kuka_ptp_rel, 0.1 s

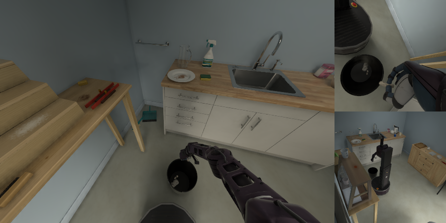R joints 48 13 -112 30 109 -28 -84, 473 -147 622, 17 -42 -89, 0 91 -42, 0, tips 14 28 91, 18 40 91, 5 37 58, -8 34 51, -18 34 47. Torso joints 728. Base. Head 0 45. Camera 133 -2 1452, 71 0 -71, 0 -100 0

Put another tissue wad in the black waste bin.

PTP_REL {A1 0.62, A2 0.61, A3 -0.83, A4 1.64, A5 -0.74, A6 0.36, A7 1.67}
SET_thumb({thumb_x -0.1, thumb_y -4.4, thumb_z 0.1})
SET_index({index_x -0.5, index_y 6.6, index_z 1.3})
SET_middle({middle_x 0.0, middle_y 0.0, middle_z 1.0})
SET_ring({ring_x 0.0, ring_y 0.0, ring_z 1.0})
